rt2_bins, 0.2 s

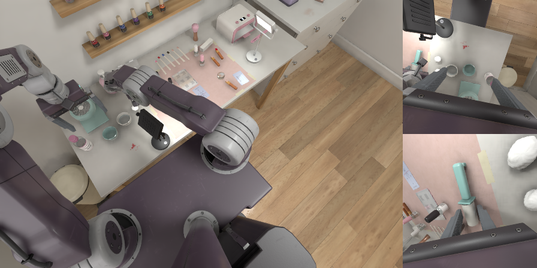R 566 -183 28, 10 -51 -85, 16 86 -49, 37. L 456 93 259, 0 0 -100, 0 100 0, 110. Camera -13 -35 838, 28 -23 -93, -63 -78 0

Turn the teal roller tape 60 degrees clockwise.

0 128 128 128 128 128 128 169 128 128 128 128 128 128 0
